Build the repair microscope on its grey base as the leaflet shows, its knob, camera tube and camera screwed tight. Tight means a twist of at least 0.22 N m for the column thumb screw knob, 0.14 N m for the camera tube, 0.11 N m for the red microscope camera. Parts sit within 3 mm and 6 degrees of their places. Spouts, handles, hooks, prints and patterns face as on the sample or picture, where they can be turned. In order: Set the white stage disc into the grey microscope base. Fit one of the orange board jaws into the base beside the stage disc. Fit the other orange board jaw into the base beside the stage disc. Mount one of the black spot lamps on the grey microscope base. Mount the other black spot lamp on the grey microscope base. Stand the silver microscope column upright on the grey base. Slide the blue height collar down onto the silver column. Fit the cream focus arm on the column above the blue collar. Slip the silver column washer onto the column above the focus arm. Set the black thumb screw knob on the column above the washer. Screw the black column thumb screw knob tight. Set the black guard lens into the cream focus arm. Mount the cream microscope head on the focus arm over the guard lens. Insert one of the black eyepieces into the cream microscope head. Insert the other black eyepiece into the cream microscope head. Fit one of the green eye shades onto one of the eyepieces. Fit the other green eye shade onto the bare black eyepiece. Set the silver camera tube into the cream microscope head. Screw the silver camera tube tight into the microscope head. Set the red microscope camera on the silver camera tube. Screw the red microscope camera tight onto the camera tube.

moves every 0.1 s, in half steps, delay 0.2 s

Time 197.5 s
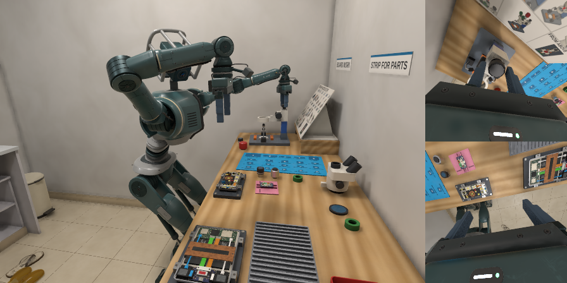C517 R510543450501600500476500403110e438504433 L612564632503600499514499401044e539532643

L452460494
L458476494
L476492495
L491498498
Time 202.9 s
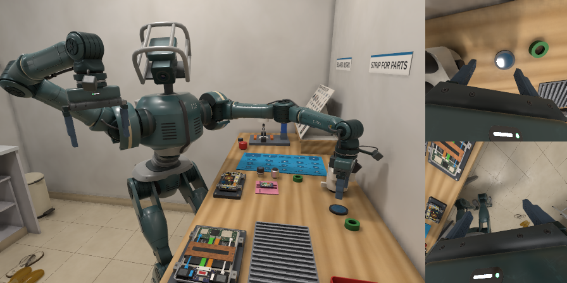C517 R431543396501600500419500442110e366504431 L606609436500600499441499420084e575550505

hold
hold
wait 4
L489502486
L480508473500500498500
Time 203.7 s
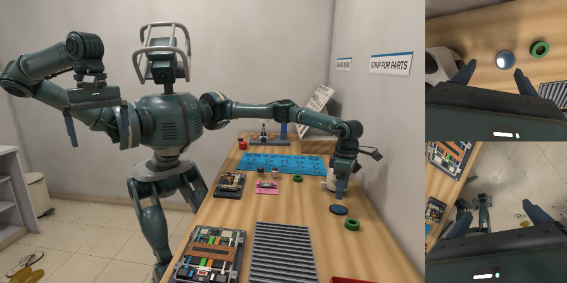C517 R431543396501600500419500442110e366504431 L606609436500600499441499419084e575550505

L480526472
L488542482
L494548491
L497542496
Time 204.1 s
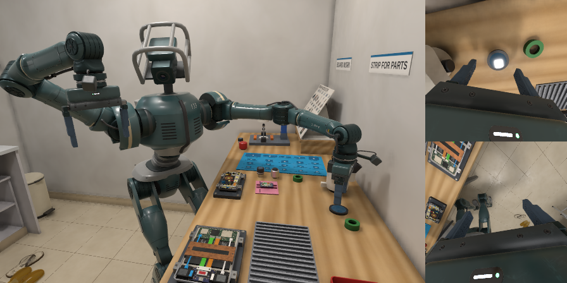C517 R431543396501600500419500442110e366504431 L603613432501600499441499419084e573551501

L500532500
L500524500
L500514500
hold
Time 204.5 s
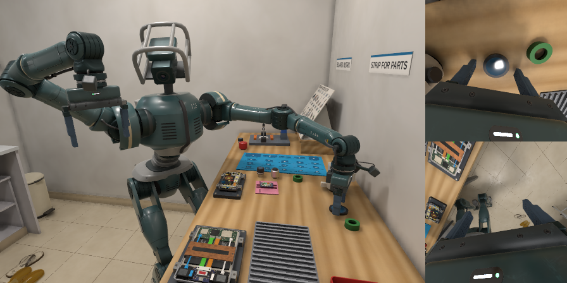C517 R431543396501600500419500442110e366504431 L603621431501600499441499419084e572556500

hold
L500498500502502500460
L500498500502502500460
L500500500500500500460
L500500500500498500460
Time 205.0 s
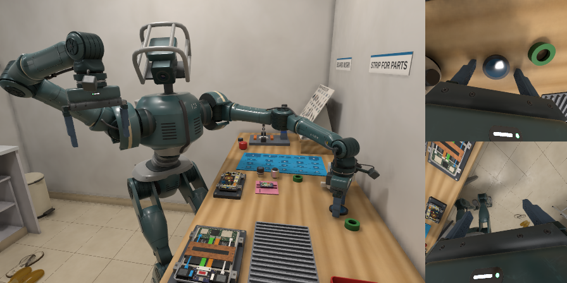C517 R431543396501600500419500442110e366504431 L603622431501600499440500420081e572557499

L500500500500500500460
L500500500500500500490
L500500500500500500490
L500500500500500500490
